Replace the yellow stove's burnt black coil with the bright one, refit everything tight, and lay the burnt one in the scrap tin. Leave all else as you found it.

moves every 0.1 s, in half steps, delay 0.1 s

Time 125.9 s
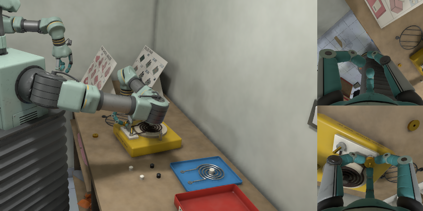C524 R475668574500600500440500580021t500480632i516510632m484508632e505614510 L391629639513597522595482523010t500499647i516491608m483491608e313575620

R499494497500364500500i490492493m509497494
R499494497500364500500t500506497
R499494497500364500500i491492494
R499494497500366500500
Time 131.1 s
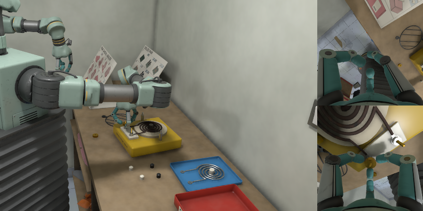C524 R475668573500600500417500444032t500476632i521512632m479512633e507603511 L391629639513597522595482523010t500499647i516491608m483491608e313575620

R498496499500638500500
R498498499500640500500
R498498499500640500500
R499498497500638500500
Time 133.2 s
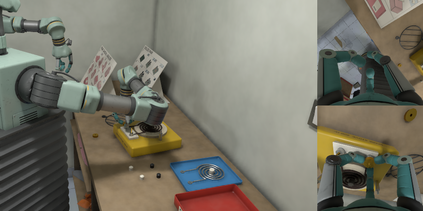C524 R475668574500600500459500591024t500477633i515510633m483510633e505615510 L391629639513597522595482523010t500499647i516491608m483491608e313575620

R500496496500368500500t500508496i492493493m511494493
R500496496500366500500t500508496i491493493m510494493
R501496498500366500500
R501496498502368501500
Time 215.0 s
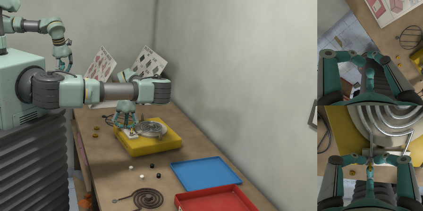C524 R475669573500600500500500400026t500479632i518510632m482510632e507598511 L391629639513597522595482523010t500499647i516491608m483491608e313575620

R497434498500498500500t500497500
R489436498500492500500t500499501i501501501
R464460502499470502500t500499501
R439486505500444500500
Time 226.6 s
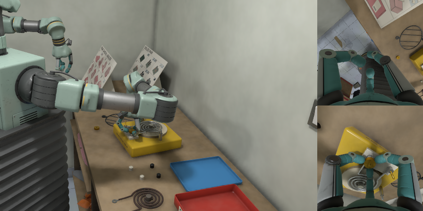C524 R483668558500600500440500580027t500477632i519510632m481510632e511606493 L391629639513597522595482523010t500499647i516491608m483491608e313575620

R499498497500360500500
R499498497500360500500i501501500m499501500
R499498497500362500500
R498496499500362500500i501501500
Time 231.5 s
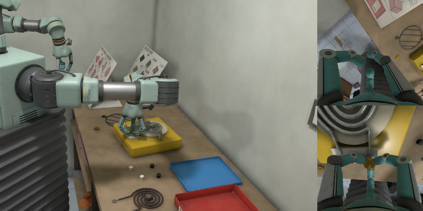C524 R483669557500600500475500403020t500481632i514509631m486510632e512595495 L391628639513597522595482523010t500499647i516491608m483491608e313574621

R498496503500636500500i493494495m507490493
R500496504501636498500e500520500
R501496503501636498500
R501496503501636498500
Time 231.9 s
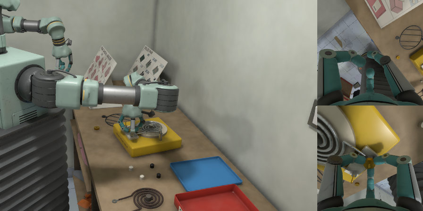C524 R483669557499600500415499447020t500481632i514509631m486510632e512598494 L391628639513597522595482523010t500499647i516491608m483491608e313574621

R501494503500636500500
R502496501500636500500
R502496501500636500500
R502496501501636498500
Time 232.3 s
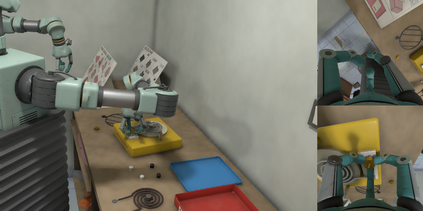C524 R483669557500600500408500540020t500480632i515509631m486509632e512604493 L391628639513597522595482523010t500499647i516491608m483491608e313575620

R503496499500636500500
R501496498500636500500e495524504
R501496498500628500500
R501496498501588498500
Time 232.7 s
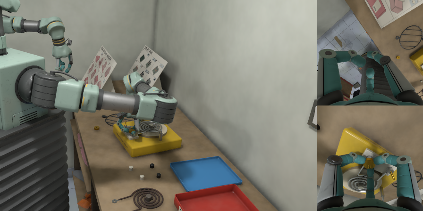C524 R483669558500600499470500595020t500480632i514508631m486509632e511609493 L391629639513597522595482523010t500499647i516491608m483491608e313575620

hold
hold
R499496497500502500500
hold
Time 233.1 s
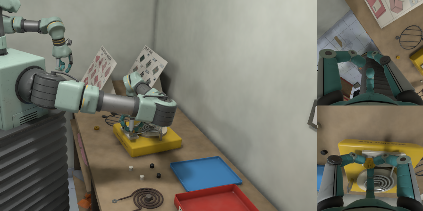C524 R483669558500600500498500600020t500480632i514508631m486509632e511610493 L391629639513597522595482523010t500499647i516491608m483491608e313575620

Rt500508496i494495496m507490494
R499496497502498501500t500506497i495496497m506494496
R500494496502494501500t500502499i498499499m502497499
R500494496500484500500t500499500i501500500m500501500
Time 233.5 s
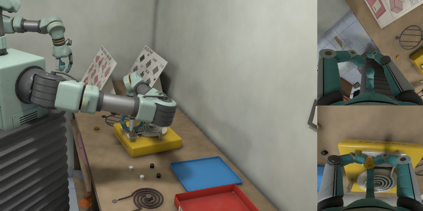C524 R483668558500600500499500600020t500480632i515509631m485509632e511610493 L391629639513597522595482523010t500499647i516491608m483491608e313575620

R500494496500444500500t500498500i502501500m498501500
R499494497500400500500t500496500i503501499m497501499
R499496497500370500500t500496500m497501499
R499496497501362498500t500498500
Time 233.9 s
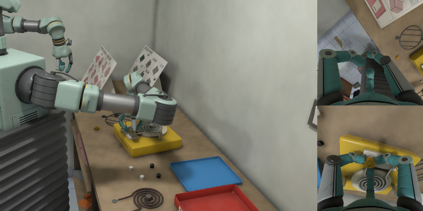C524 R483668558500600500459500591026t500477632i517511632m483511632e511607493 L391629639513597522595482523010t500499647i516491608m483491608e313575620

R498498499500362500500
R498496499500362500500
R498498499500362500500
R498498499500360500500i501500500m499500500
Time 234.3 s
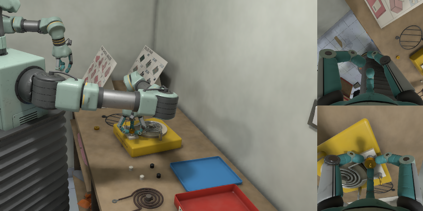C524 R483668557500600500404500526029t500476632i518511631m482511632e512602493 L391628639513597522595482523010t500499647i516491608m483491608e313575620

R498498499500360500500i502501501m498501500e500468512
R498496499500360500500
R498496499500362500500
R498496499500362500500
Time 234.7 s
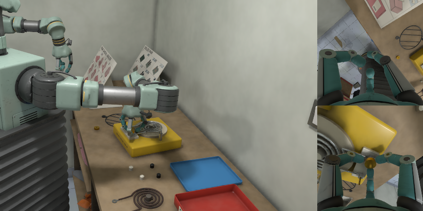C524 R483668558500600500419500442031t500476632i520511632m480512632e512596494 L391628639513597522595482523010t500499647i516491608m483491608e313575620

R499496497500362500500
R499498497500362500500
R499498497500362500500m500500501
R498498499500360500500
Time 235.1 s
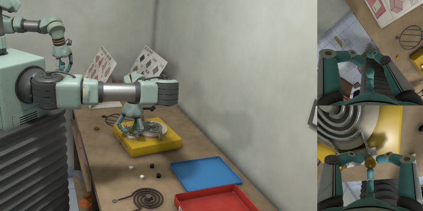C524 R483668557500600500493500400031t500476632i520512632m480512632e512592495 L391629639513597522595482523010t500499647i516491608m483491608e313575620

R498496499500360500500
R498496499500362500500e497470510
R498496499500362500500
R498498499500362500500
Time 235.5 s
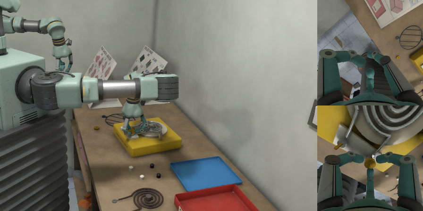C524 R483668557500600500573500431031t500476632i520512632m479512633e511587497 L391629639513597522595482523010t500499647i516491608m483491608e313575620

R498496499500360500500
R499498497500360500500
R499498497500362500500
R498498499500362500500
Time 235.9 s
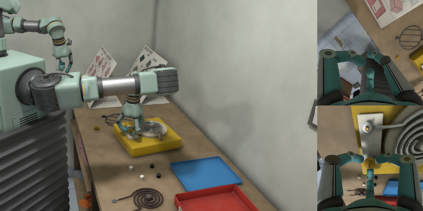C524 R483668558500600500599500513031t500476632i520512632m479512633e511583498 L391628639513597522595482523010t500499647i516491608m483491608e313575620

R498498499500362500500
R498496499500360500500e493474515
R498496499500360500500
R498496499500370500500
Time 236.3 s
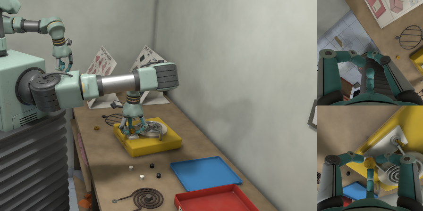C524 R483668558500600500553500585031t500476632i520512632m479512633e510579499 L391628639513597522595482523010t500499647i516491608m483491608e313575620

R498500496500410500500
R499498497
hold
hold
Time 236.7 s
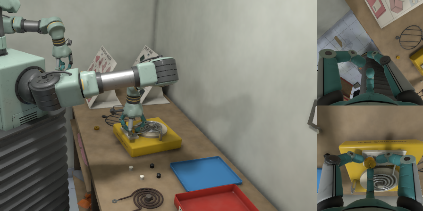C524 R483668557500600500505500600031t500476632i520512632m480512633e509577500 L391629639513597522595482523010t500499647i516491608m483491608e313575620

hold
R498498499500504500500t500505501i496498501m504497500
R498498499500510500500
R498498499500522500500t500505500i496498500m505497499
R498498499500538500500t500504500i495497500m505497500
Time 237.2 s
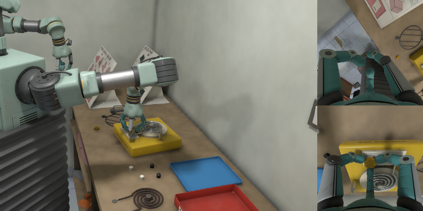C524 R483668558500600500509500600024t500480633i517510633m482510633e510578500 L391628639513597522595482523010t500499647i516491608m483491608e313575620

R498498499500574500500t500499499i499499499m501499499
R498498499500606500500t500502498i495497497m504497497
R498498499500628500500t500506496i491495494m508495494
R498498499500634500500t500508495i489494492m511493492
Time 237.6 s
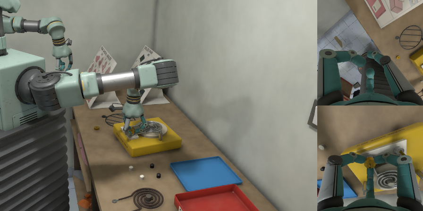C524 R483668558500600500547500588023t500479633i517509633m484510633e510579499 L391628639513597522595482523010t500499647i516491608m483491608e313575620

R497496498500636500500i490495493m510494493
R497496498500636500500
R498496499500636500500
R498496499500636500500e501518503
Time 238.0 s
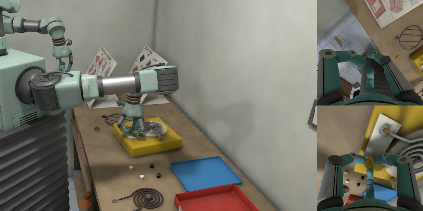C524 R483668557499600500599501512020t500481632i515509632m484509632e511585497 L391628639513597522595482523010t500499647i516491608m483491608e313575620

R498496499500636500500
R497496501501636498500
R497496501500636500500
R497496501500636500500
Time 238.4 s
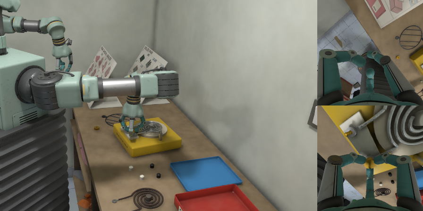C524 R483668557500600500573500432020t500481632i515509632m484509632e512589496 L391628639513597522595482523010t500499647i516491608m483491608e313575620

R500496500500636500500
R500496500500636500500
R500496500500636500500
R500496500500636500500
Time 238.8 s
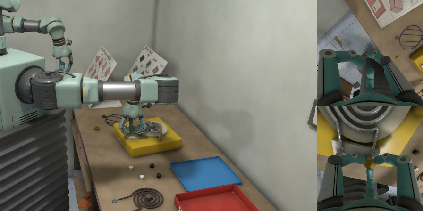C524 R483668557500600500496500400020t500481632i515509632m484509632e512593495 L391628639513597522595482523010t500499647i516491608m483491608e313575620

R500496500500636500500e499520502
R500496500500636500500
R500496500500636500500
R500496500500636500500
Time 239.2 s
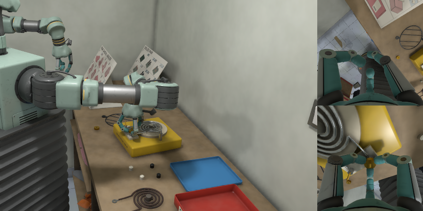C524 R483668557500600500429500430020t500481632i515509632m484509632e512596494 L391628639513597522595482523010t500499647i516491608m483491608e313575620

R500496500500636500500
R501496498500636500500
R499496497500636500500
R499496497500636500500
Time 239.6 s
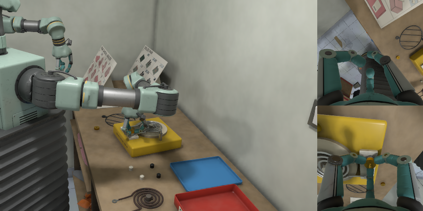C524 R483668558500600500402500519020t500481632i516509632m485509632e512603493 L391629639513597522595482523010t500499647i516491608m483491608e313575620

R499496497500636500500e497522501
R499496497500636500500
R498496499500636500500
R498496499500628500500
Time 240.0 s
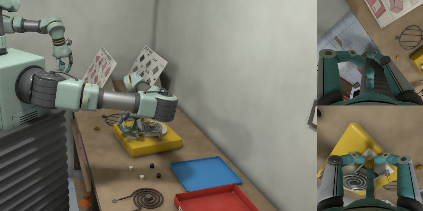C524 R483668558500600500442500581020t500481632i516509632m485509632e511606493 L391629639513597522595482523010t500499647i516491608m483491608e313575620

R498496499500588500500
R498496499500542500500
hold
hold
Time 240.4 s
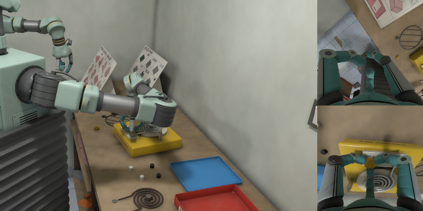C524 R483669558500600500498500600020t500481632i516509632m485509632e511610493 L391628639513597522595482523010t500499647i516491608m483491608e313575620

hold
R498494499500496500500t500503498i495497497m505497497
R498494499500484500500t500501500i499500500m501500500
R497494498500444500500t500499500i501501500m499501500
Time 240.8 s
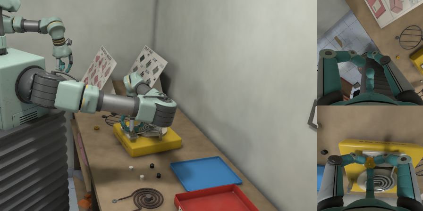C524 R483668558500600500495500600022t500480632i516509632m484509632e511610493 L391629639513597522595482523010t500499647i516491608m483491608e313575620

R497494498500402500500t500497500i502501500m498501500
R498494499500372500500t500496499i503501499m497502499
R498496499500364500500
R499498497500362500500t500499500i502501500
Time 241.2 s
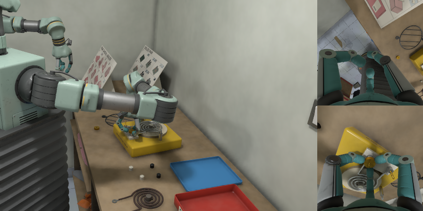C524 R483668558500600500432500573028t500477632i519511632m481511632e511605493 L391628639513597522595482523010t500499647i516491608m483491608e313575620

R499498497500360500500i502501500m499501500
R498498499500360500500t500500501m499501501e503466507
R498498499500360500500i501501501
R498496499500362500500
